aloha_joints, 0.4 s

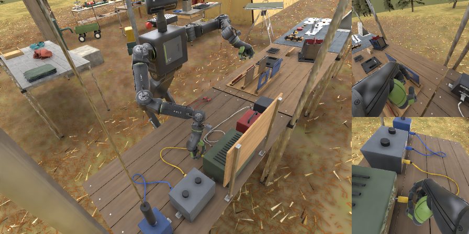R joints 59 38 -72 69 39 -85 148, 595 -349 33, 42 13 -90, -25 -93 -25, 0, tips 17 37 106, 22 53 108, 6 45 63, -10 43 56, -22 42 51. L joints 100 78 -97 132 48 -84 126, 456 336 269, 40 -24 -88, -51 -86 0, 10, tips 17 -29 106, 17 -65 108, 6 -44 74, -10 -40 66, -22 -40 59. Torso joints 442. Base. Camera 974 -807 827, -58 49 -65, 71 69 -11
[1.743, 1.359, -1.697, 2.309, 0.844, -1.474, 2.192, 0.11, 0.017, -0.029, 0.106, 0.017, -0.065, 0.108, 0.006, -0.044, 0.074, -0.010, -0.040, 0.066, -0.022, -0.040, 0.059, 1.025, 0.661, -1.254, 1.211, 0.674, -1.478, 2.586, 0.00, 0.017, 0.037, 0.106, 0.022, 0.053, 0.108, 0.006, 0.045, 0.063, -0.010, 0.043, 0.056, -0.022, 0.042, 0.051, 0.442, 0.000, 0.000, 0.000]

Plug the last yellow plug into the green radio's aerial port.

[1.742, 1.356, -1.698, 2.306, 0.843, -1.473, 2.191, 0.11, 0.017, -0.028, 0.107, 0.017, -0.065, 0.108, 0.006, -0.044, 0.075, -0.010, -0.040, 0.066, -0.021, -0.039, 0.058, 1.048, 0.618, -1.248, 1.128, 0.670, -1.451, 2.550, 0.00, 0.019, 0.048, 0.100, 0.021, 0.043, 0.102, 0.006, 0.045, 0.063, -0.010, 0.043, 0.056, -0.021, 0.041, 0.051, 0.442, 0.000, 0.000, 0.000]
